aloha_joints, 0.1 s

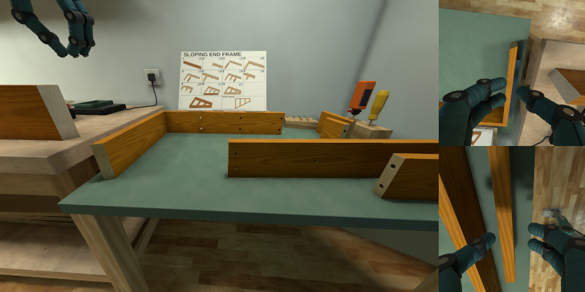R joints 88 101 -87 94 -68 71 12, 429 -482 129, 1 14 -99, -100 5 -1, 41, tips 0 -30 146, 12 29 146, -12 29 146. L joints 126 79 -97 100 -73 81 135, 512 273 286, 18 1 -98, 0 100 1, 13, tips 0 15 146, 12 -15 146, -12 -15 147. Torso joints 457. Base. Head 0 25. Camera 199 0 235, 91 0 -42, 0 -100 0
[2.203, 1.371, -1.701, 1.744, -1.271, 1.420, 2.353, 0.10, 0.000, 0.015, 0.146, 0.012, -0.015, 0.146, -0.012, -0.015, 0.147, 1.542, 1.759, -1.522, 1.644, -1.185, 1.247, 0.202, 0.33, 0.000, -0.030, 0.146, 0.012, 0.029, 0.146, -0.012, 0.029, 0.146, 0.457, 0.000, 0.000, 0.000, 0.000, 0.435]

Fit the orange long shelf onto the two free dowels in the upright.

[2.203, 1.370, -1.701, 1.743, -1.271, 1.420, 2.353, 0.10, 0.000, 0.016, 0.145, 0.012, -0.014, 0.146, -0.012, -0.014, 0.146, 1.540, 1.755, -1.522, 1.640, -1.185, 1.246, 0.202, 0.29, 0.000, -0.026, 0.146, 0.012, 0.025, 0.146, -0.012, 0.025, 0.146, 0.457, 0.000, 0.000, 0.000, 0.000, 0.434]
